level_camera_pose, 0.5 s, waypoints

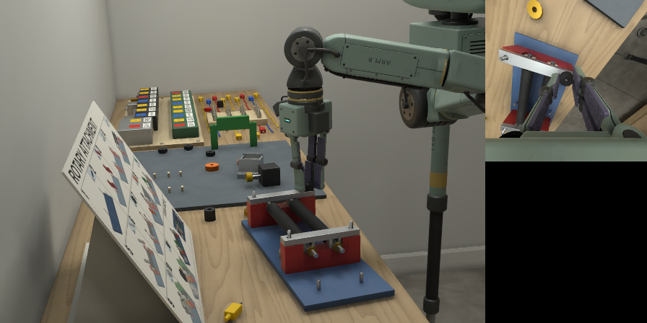R 101 395 1184, 0 100 0, 83 0 56, 23. Base. Camera 483, -1 29 96, 100 5 0
R525599546500600500583500556023 B500500500

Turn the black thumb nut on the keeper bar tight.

R525599546500600500600500492013
